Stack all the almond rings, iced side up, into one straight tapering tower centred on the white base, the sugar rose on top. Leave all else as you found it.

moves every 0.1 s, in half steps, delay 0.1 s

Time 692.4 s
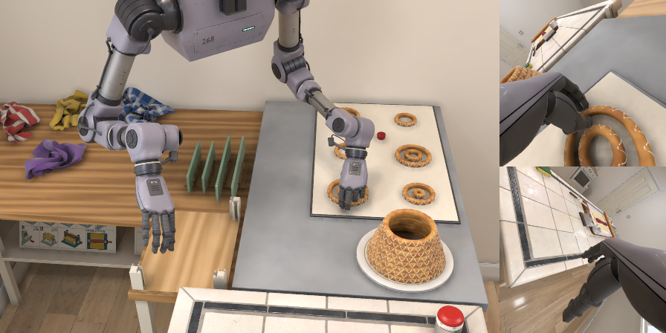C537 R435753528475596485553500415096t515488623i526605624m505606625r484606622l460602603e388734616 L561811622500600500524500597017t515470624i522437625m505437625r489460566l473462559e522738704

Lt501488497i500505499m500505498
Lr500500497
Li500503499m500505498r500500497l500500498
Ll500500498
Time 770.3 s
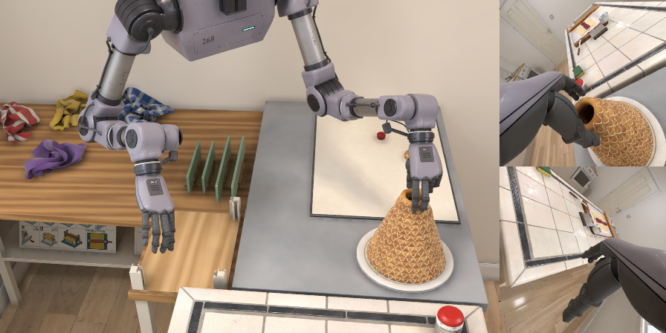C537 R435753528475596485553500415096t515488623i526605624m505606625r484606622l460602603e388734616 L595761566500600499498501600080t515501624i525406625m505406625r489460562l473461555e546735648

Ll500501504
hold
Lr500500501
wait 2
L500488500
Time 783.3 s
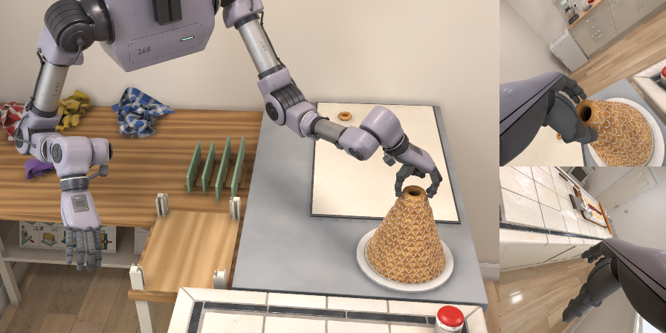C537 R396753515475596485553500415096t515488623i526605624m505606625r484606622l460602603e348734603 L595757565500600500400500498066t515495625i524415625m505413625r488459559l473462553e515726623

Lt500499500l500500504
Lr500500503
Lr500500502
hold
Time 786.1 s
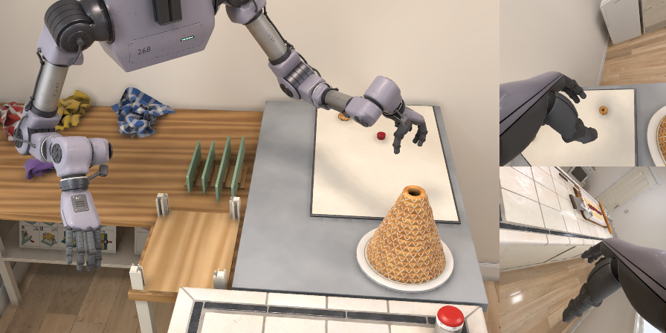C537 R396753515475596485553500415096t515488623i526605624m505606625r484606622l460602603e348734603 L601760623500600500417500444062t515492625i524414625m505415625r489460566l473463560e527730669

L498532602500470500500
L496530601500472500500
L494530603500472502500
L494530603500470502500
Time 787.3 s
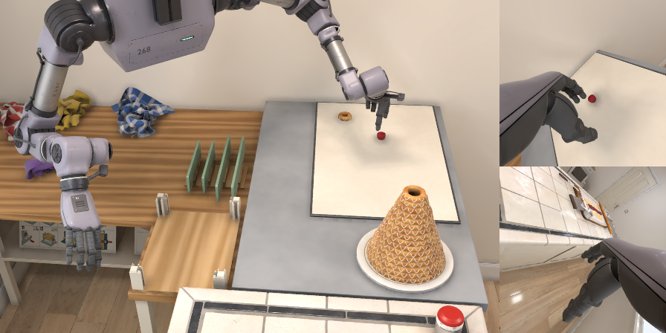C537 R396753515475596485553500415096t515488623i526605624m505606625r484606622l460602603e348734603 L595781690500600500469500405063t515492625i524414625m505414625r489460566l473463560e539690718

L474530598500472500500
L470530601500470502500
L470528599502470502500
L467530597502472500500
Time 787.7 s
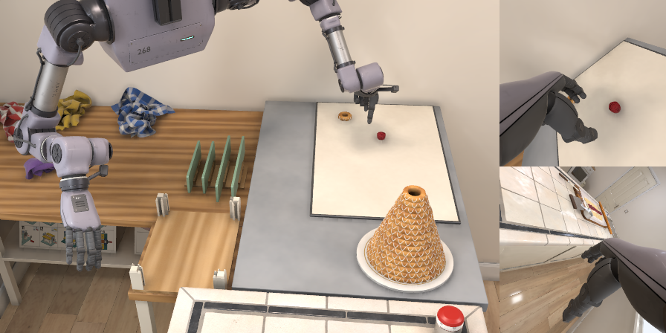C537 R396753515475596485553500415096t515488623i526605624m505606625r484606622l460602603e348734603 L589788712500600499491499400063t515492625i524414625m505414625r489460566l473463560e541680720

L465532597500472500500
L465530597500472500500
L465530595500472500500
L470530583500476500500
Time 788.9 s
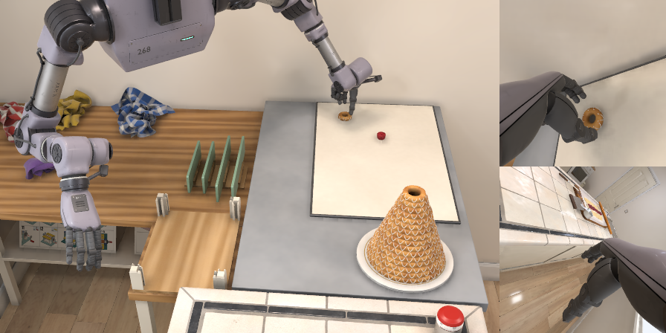C537 R396753515475596485553500415096t515488623i526605624m505606625r484606622l460602603e348734603 L577802748500600500528500404063t515492625i524414625m505414625r489460566l473463560e527693725

L494520500
L494530498
L498530500
L498526500
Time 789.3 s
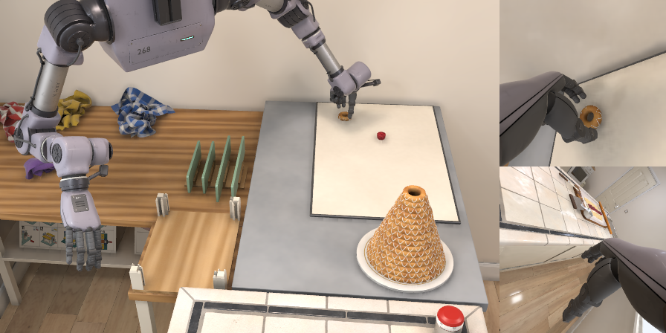C537 R396753515475596485553500415096t515488623i526605624m505606625r484606622l460602603e348734603 L576807748500600500528500404063t515492625i524414625m505414625r489460566l473463560e525699724

L498522500502500500500
L500514500
hold
hold
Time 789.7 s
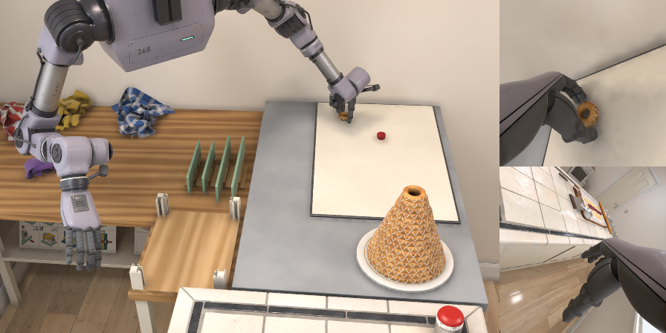C537 R396753515475596485553500415096t515488623i526605624m505606625r484606622l460602603e348734603 L576811748500600500528500404063t515492625i524414625m505415625r489460566l473463560e522706720

L500500500t500499500i500502500m500502500
Lt500495500i500505500m500505500
hold
Li500505500m500505500
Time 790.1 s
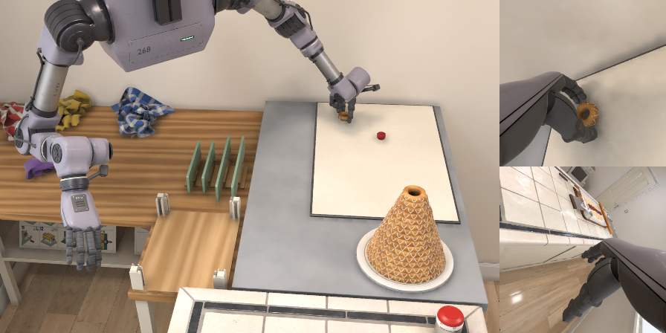C537 R396753515475596485553500415096t515488623i526605624m505606625r484606622l460602603e348734603 L576811748500600500528500404058t515490625i524418625m505418625r489460566l473463560e522706720

Lt500496500i500505500m500505500
Lt500496500i500505500m500505500
Lt500496500i500505500m500505500
Lt500496500i500505500m500505500
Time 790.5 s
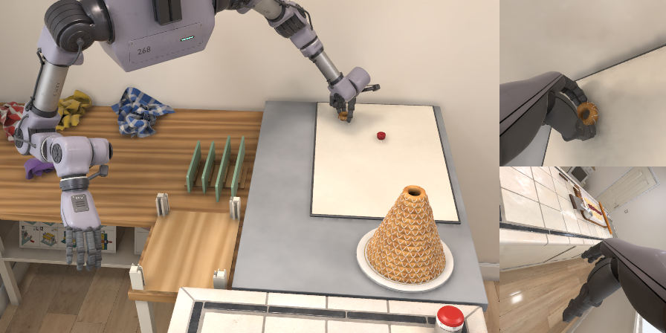C537 R396753515475596485553500415096t515488623i526605624m505606625r484606622l460602603e348734603 L576811748500600500528500404048t515486625i523423625m505424625r489460566l473463560e522706720

Lt500495500i500505500m500505500
Lt500499500i500501500m500501500
Lt501495499i500502499m500501499r500500499l500500499
Lt501490499i500503499m500503499r500500497l500500498
Lt501487498i500505499m500505498l500500497
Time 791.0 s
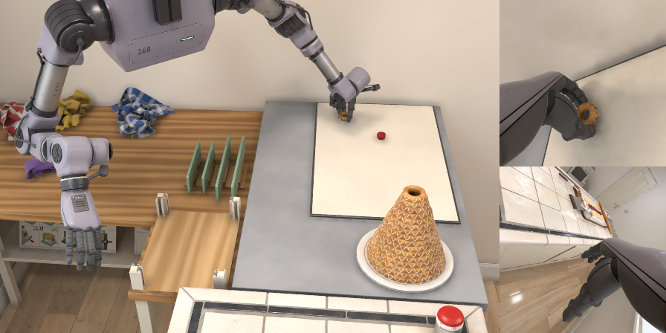C537 R396753515475596485553500415096t515488623i526605624m505606625r484606622l460602603e348734603 L576811748500600500528500404044t515485624i523426625m505426625r489460566l473463559e522706720

Lr500500497
Lt500488498i499507499m500507498r500500497l500500498
Lr500500497l500500498
Lr500500497l500500498
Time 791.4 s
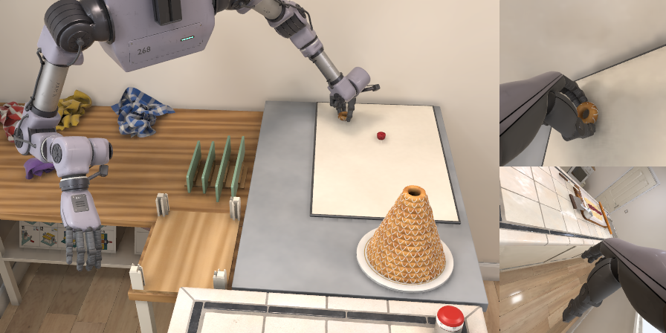C537 R396753515475596485553500415096t515488623i526605624m505606625r484606622l460602603e348734603 L576811748500600500528500404041t515483624i523427625m505427625r489460562l473463557e522706720

L500498500m500506499r500500497l500500498
L500486500
L502470498r500499497l500499498
L505454492500502500500
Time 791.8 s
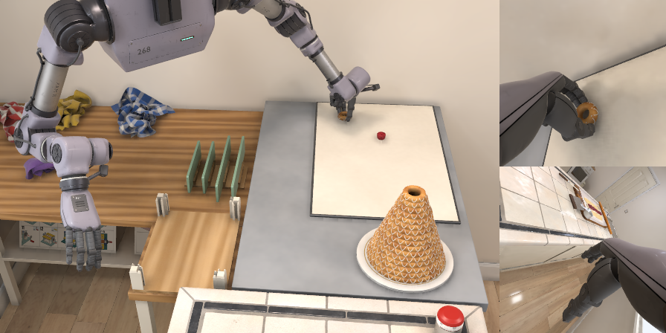C537 R396753515475596485553500415096t515488623i526605624m505606625r484606622l460602603e348734603 L576809748500600501527501404041t515483624i523427625m505427625r489460559l473463554e523704721

L508444477500506500500
L516450453498512500500r500499499l500499498
L525460430498518502500
L531466411500524502500
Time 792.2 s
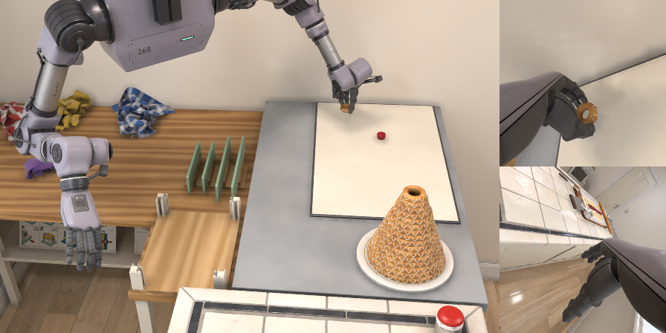C537 R396753515475596485553500415096t515488623i526605624m505606625r484606622l460602603e348734603 L578799743501600501523500403041t514483624i523427625m505427625r488459556l473461552e530689726

L533468405500526500500
L536468401498528500500
L536468401498528502500
L536468399500528500500
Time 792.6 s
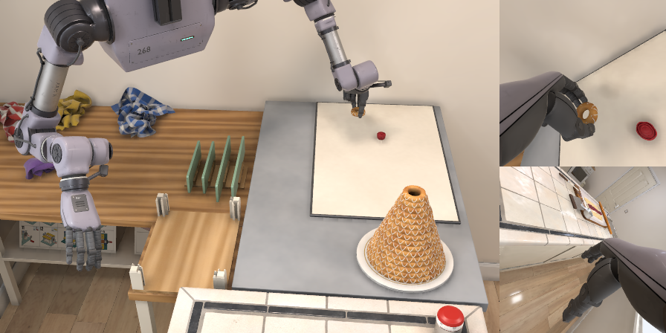C537 R396753515475596485553500415096t515488623i526605624m505606625r484606622l460602603e348734603 L585792723500600500504500400041t514483624i523427625m505427625r488458556l472461551e538682723

L532468399500528500500
L526470400500526500500
L526468398500528500500
L524470398498528500500
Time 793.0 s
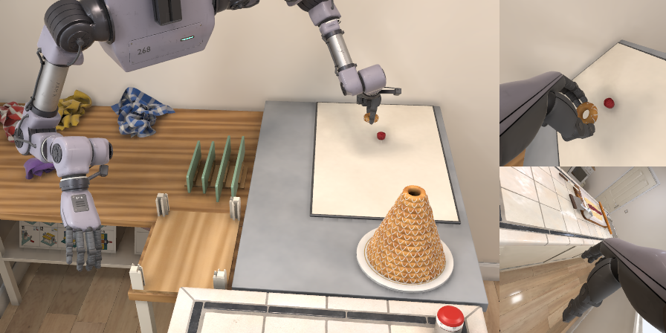C537 R396753515475596485553500415096t515488623i526605624m505606625r484606622l460602603e348734603 L592784700500600501483501401041t514483624i523427625m505427625r488458556l472461551e539686719

L522468396498528500500
L520468394500528500500
L518470396500528500500
L516470396500528498500
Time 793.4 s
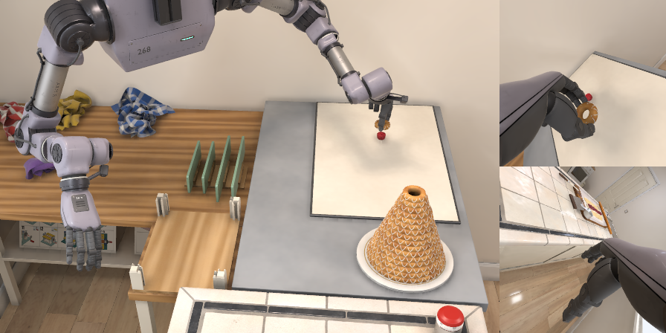C537 R396753515475596485553500415096t515488623i526605624m505606625r484606622l460602603e348734603 L597777678499600500462500407041t514483624i523427625m505427625r488458556l472461551e536701712

L516468394500528498500
L512468393500528500500
L510468393500530500500
L506470395500528500500
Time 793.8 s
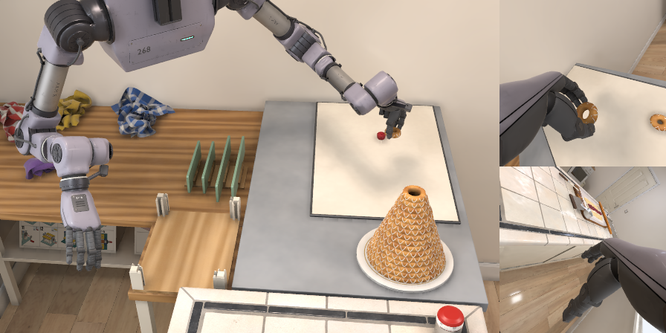C537 R396753515475596484553500415096t515488623i526605624m505606625r484606622l460602603e349734603 L600769652500600501442500419041t514483624i523427625m505427625r488458556l472461551e530722691

L504470395500528500500
L504468393500528498500
L502468394500528498500
L500470396498528500500
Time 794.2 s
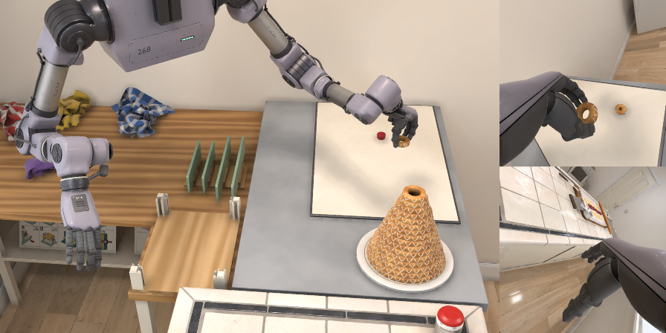C537 R396753515475596484553500415096t515488623i526605624m505606625r484606622l460602603e349734603 L601763632500600501428500431041t514483624i523427625m505427625r488458556l472461551e528728674

L500468394498528500500
L498468394500528500500
L494468394500528500500
L490470396500528500500
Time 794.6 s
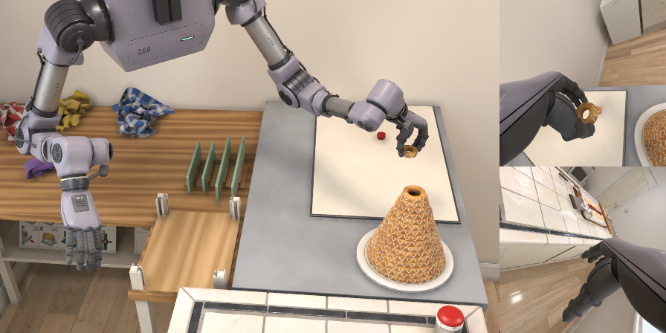C537 R396753515475596484553500415096t515488623i526605624m505606625r484606622l460602603e349734603 L601755606500600501413500450041t514483624i523427625m505427625r488458556l472461551e524730647

L490472394500528498500
L488476393498528498500
L486482395498528500500
L484490403500526500500
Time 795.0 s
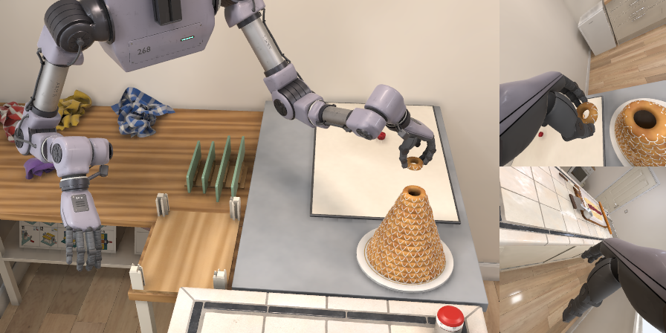C537 R396753515475596484553500415096t515488623i526605624m505606625r484606622l460602603e349734603 L598750586500600501406500467041t514483624i523427625m505427625r488458556l472461551e521728633

L485496411500522500500
L487502437498516500500
L493504464498510500500
L497502486
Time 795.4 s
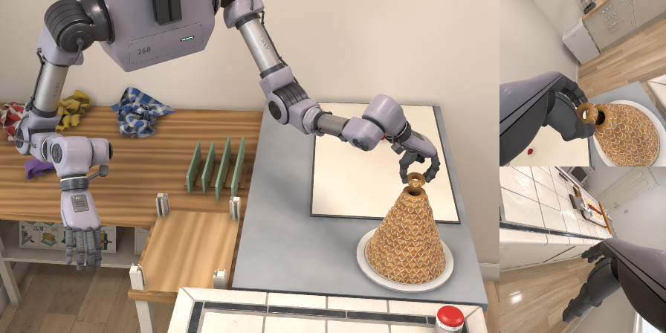C537 R396753515475596484553500415096t515488623i526605624m505606625r484606622l460602603e348734603 L595748567500600501401500483041t514483624i523427625m505427625r488458556l472461551e517723620

L500500496
hold
hold
hold
L502506502
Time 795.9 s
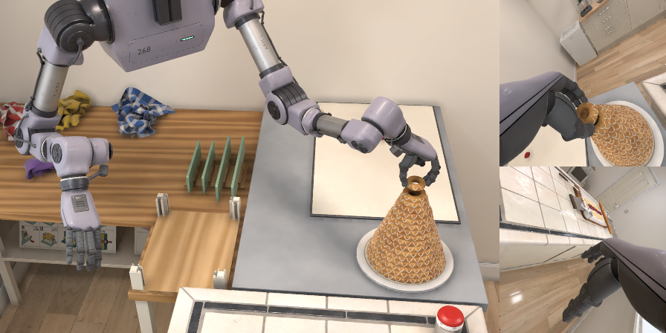C537 R396753515475596485553500415096t515488623i526605624m505606625r484606622l460602603e348734603 L595749565500600500401500485041t514483624i523427625m505427625r488458556l472461551e517722619

L502512502
L502518502t502489499r500499500l500499500
L500518500
L500516500
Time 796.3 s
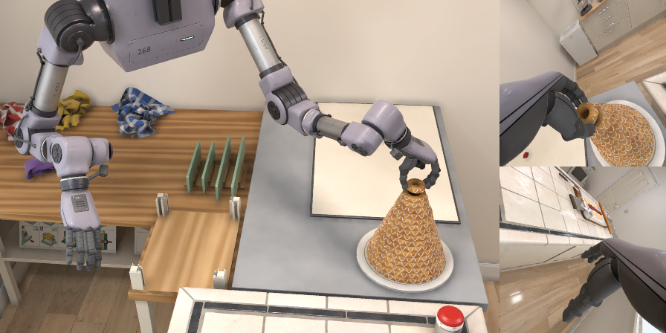C537 R396753515475596485553500415096t515488623i526605624m505606625r484606622l460602603e348734603 L595752566500600500401500485041t515483624i523428625m505427625r488457556l472460551e517723620

L500512500t501491499i500504500m500504499
Lt500497500i500501500m500501500
L500502500t499500500i500499500m500499500
Lt500501500
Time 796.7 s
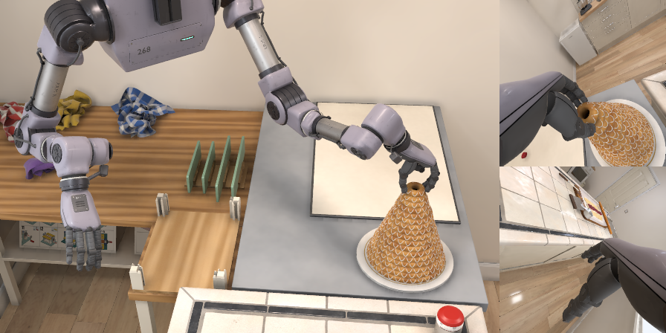C537 R396753515475596485553500415096t515488623i526605624m505606625r484606622l460602603e348734603 L595754566500600500401500485042t515484625i523427625m505427625r488457556l472460551e516723620

Li500499500m500499500
Lt500501500i500499500m500499500
Lt500503500i500497500m500497500
Lt500506500i501492500m500491500r500501503l500501502
Lt500506500i501492500m500489500r500501505l500501504
Lt500503500m500493500r500501505l500501504
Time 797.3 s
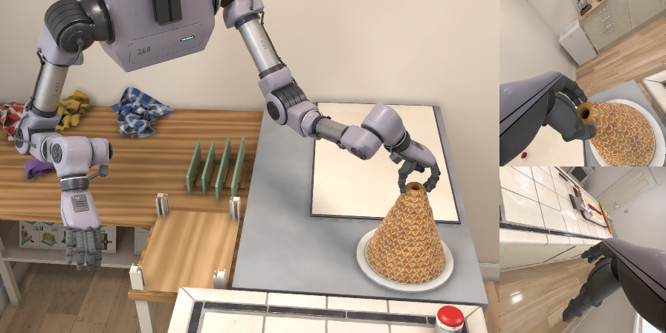C537 R396753515475596485553500415096t515488623i526605624m505606625r484606622l460602603e348734603 L595754566500600500401500485051t515488625i523422625m505422625r488458557l472460551e516723620

Lm500498500r500501505l500501505
Lt500499500i500499500r500501505l500501504
Lm500501500r500501504l500501504
hold
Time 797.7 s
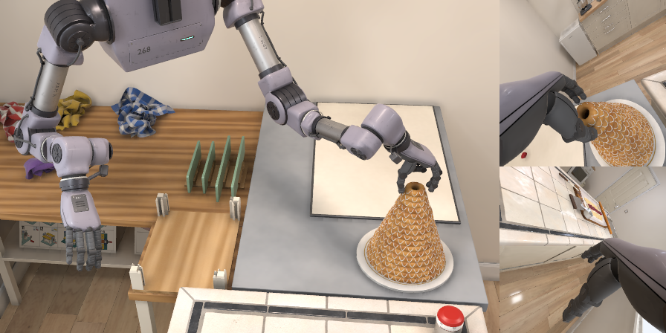C537 R396753515475596485553500415096t515488623i526605624m505606625r484606622l460602603e348734603 L595754566500600500401500485060t515491625i524417625m505416625r489459563l473462557e516723620

hold
L500486500
L502472500t500499500i500502500m500502500
L505460508500502498500i500501500m500501500
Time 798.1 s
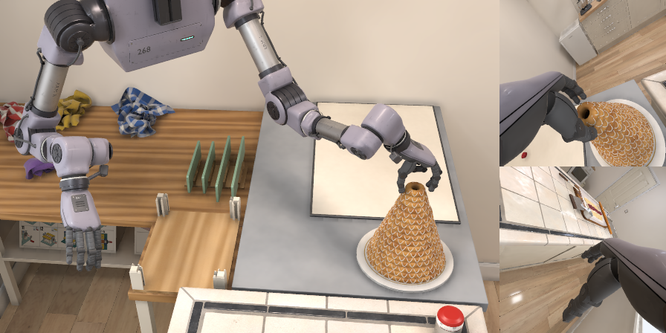C537 R396753515475596485553500415096t515488623i526605624m505606625r484606622l460602603e348734603 L595752566500600500401500485059t515490625i524417625m505416625r489460566l473462560e517723620

L506460520500504500500t500494500i500503500m500503500r500500499l500500499
L511476541500508500500t500497500m500502500r500500501l500501500
L521494559500510500500t500497500i500502500m500502500r500501500l500500499
L528520578500512500500t500501500i500501500r500500501l500500501
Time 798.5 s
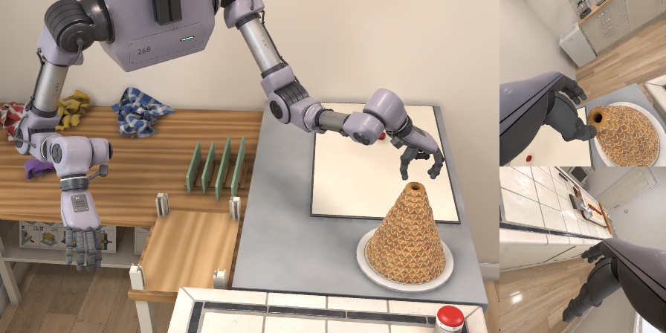C537 R396753515475596485553500415096t515488623i526605624m505606625r484606622l460602603e348734603 L597745570501600500401501488053t515487625i524419625m505419625r489460565l473462559e519724623

L531536588500514500500i500499500
L529554588500516500500i500499500
L528566582500514500500
L526574576500512500500
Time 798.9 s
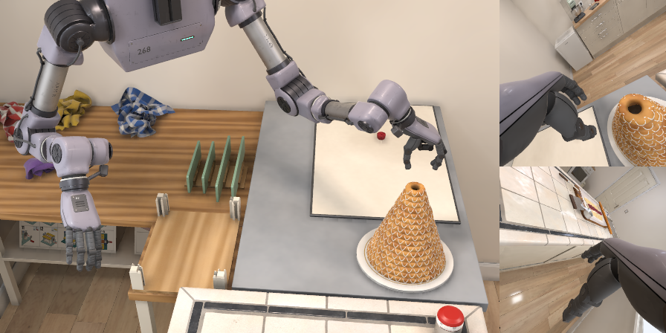C537 R396753515475596485553500415096t515488623i526605624m505606625r484606622l460602603e348734603 L603752588501600500400501499053t515487625i524419625m505419625r489460566l473462560e524729644

L526576572500512500500
L526578572500512500500
L526578572500512500500
L526580574500512500500
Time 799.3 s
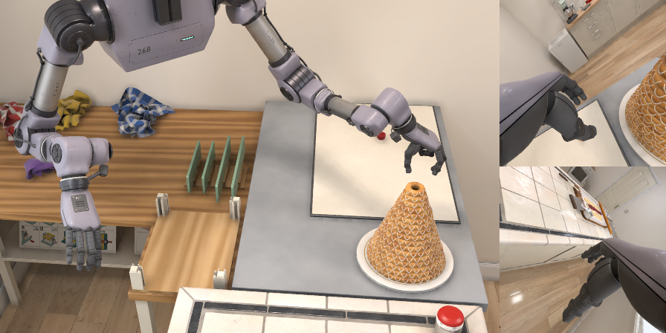C537 R396753515475596485553500415096t515488623i526605624m505606625r484606622l460602603e348734603 L609769604500600500400500508053t515487625i524419625m505419625r489460566l473462560e526730664

L524578572500512500500
L524578570500512500500
L523576568498512500500
L523572562498510498500
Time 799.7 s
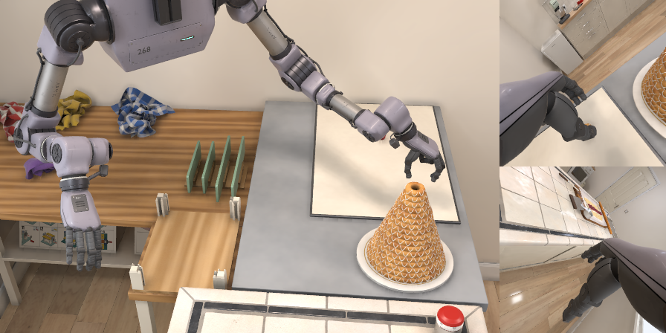C537 R396753515475596485553500415096t515488623i526605624m505606625r484606622l460602603e348734603 L614786620500600501402500517053t515487625i524419625m505419625r489460566l473462560e527728676

L518564553500508498500
L511548533500506500500
L505530516
L502516504
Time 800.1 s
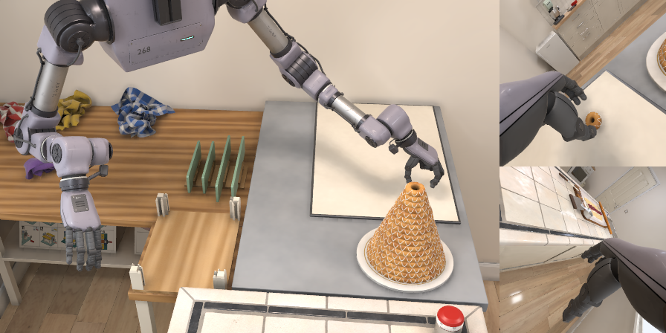C537 R396753515475596485553500415096t515488623i526605624m505606625r484606622l460602603e348734603 L618800631500600500403500524053t515487625i524419625m505419625r489460566l473462560e528727678

hold
hold
hold
L500510502
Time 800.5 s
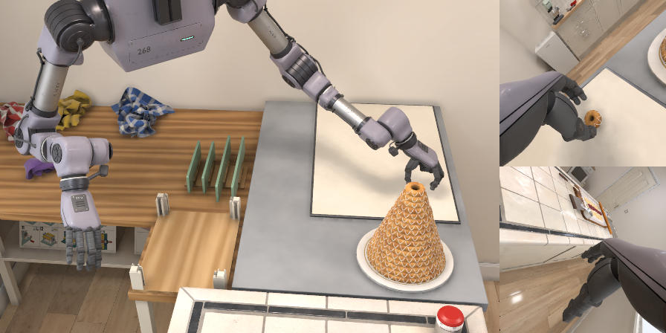C537 R396753515475596485553500415096t515488623i526605624m505606625r484606622l460602603e348734603 L619802632500600500403500524053t515487625i524419625m505419625r489460566l473462560e528728677

L502522504
L502530504502500500500
L500530502
L500526500
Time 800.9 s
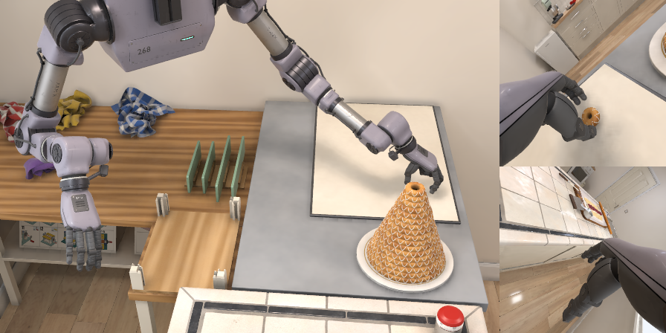C537 R396753515475596485553500415096t515488623i526605624m505606625r484606622l460602603e348734603 L619807632500600500403500524053t515487625i524419625m505419625r489460566l473462560e528728674

L500522500
L500512500
L498504500
hold
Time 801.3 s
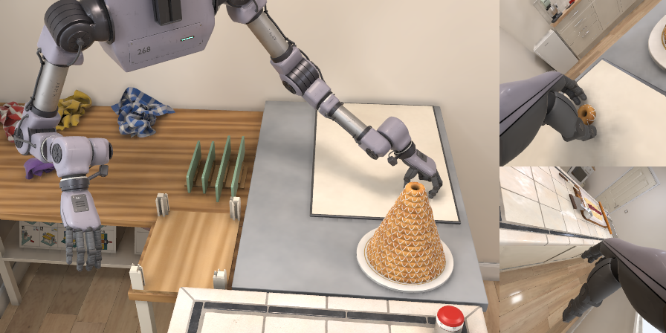C537 R396753515475596485553500415096t515488623i526605624m505606625r484606622l460602603e348734603 L619811632500600501403500524053t515487625i524419625m505419625r489460566l473462560e528729670

Lt500498500i500502500m500502500
Lt500495500i500505500m500505500
Lm500505500
Lt500495500i500505500m500505500
Lt500496500i500505500m500505500
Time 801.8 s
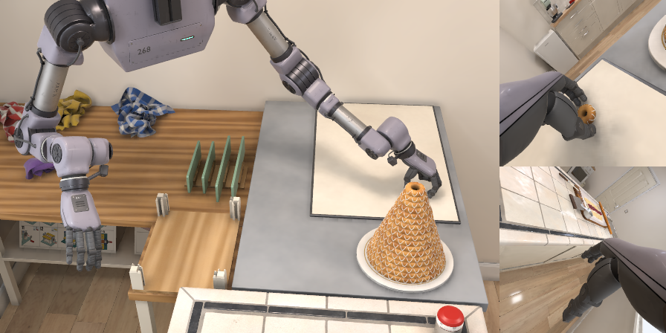C537 R396753515475596485553500415096t515488623i526605624m505606625r484606622l460602603e348734603 L619811632500600501403500524046t515484625i523423625m505424625r489460566l473462560e528729670

Lt500496500i500505500m500505500
Lt500495500i500505500m500505500
Lt500495500i500505500m500505500
Lt500499500i500505500m500501500
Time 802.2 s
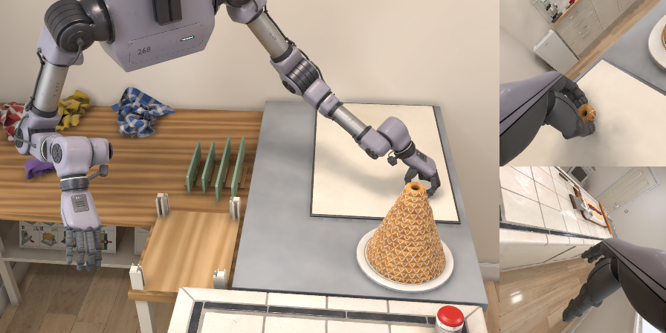C537 R396753515475596485553500415096t515488623i526605624m505606625r484606622l460602603e348734603 L619811632500600501403500524037t515480625i523429625m505429625r489460566l473462560e528729670

Lt500498500i500501500m500501500
Lt500493499i500502500m500503499r500500499l500500499
Lt500488498i500503499m500505498r500500497l500500497
Lt501486497i500506499m500506498
Lr500500497l500500497
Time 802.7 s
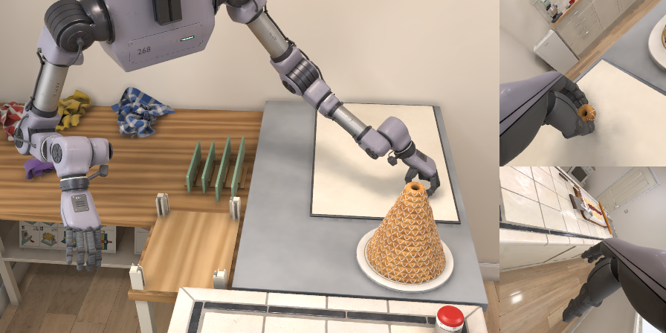C537 R396753515475596485553500415096t515488623i526605624m505606625r484606622l460602603e348734603 L619810632500600501403500524033t515479625i522431626m505430626r489460565l473462559e528729670

Lt501487497i499507498m500508498r500500497l500500498
Ll500500498
Lr500500497l500500498
L500498500
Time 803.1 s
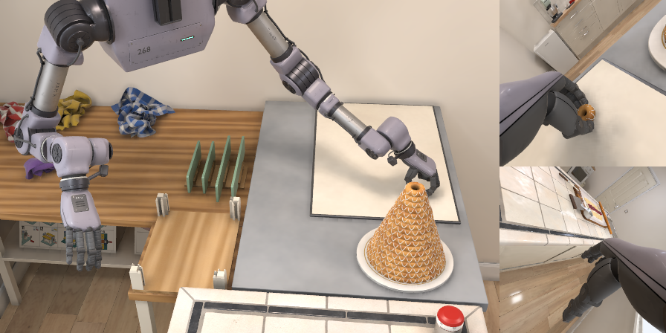C537 R396753515475596485553500415096t515488623i526605624m505606625r484606622l460602603e348734603 L619811632500600501403500524031t515478624i522432625m505431625r489460561l473462555e528729670

L500488500r500499497l500499498
L500474500
L500454494
L495436486r500499498l500499498
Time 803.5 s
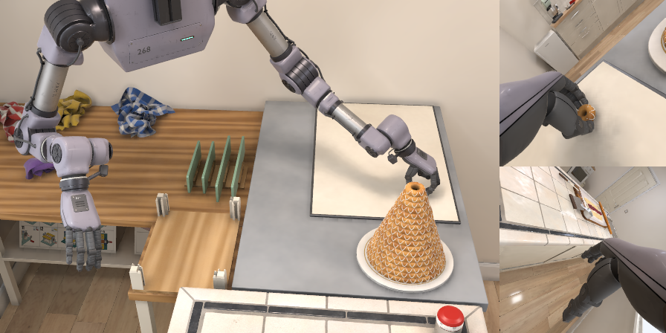C537 R396753515475596485553500415096t515488623i526605624m505606625r484606622l460602603e348734603 L619807632500600501403500524031t515478624i522432625m505432625r488459558l473461553e528728674

L490424469500498500500
L482424451
L479422437500496500500
L477422434
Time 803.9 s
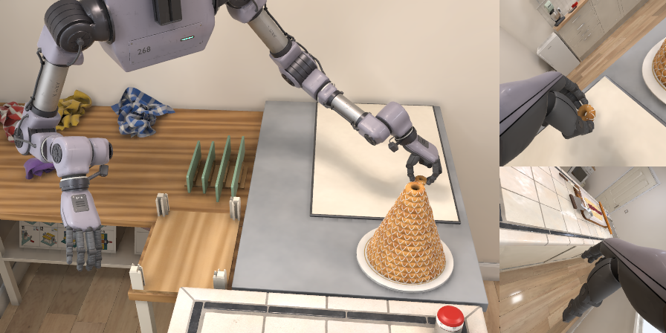C537 R396753515475596485553500415096t515488623i526605624m505606625r484606622l460602603e348734603 L617793626501600501403500523031t515478624i522432625m505432625r488458556l472461552e528727679

L474422430500496500500
L474422430
L474424430500496502500
L477422432500496502500
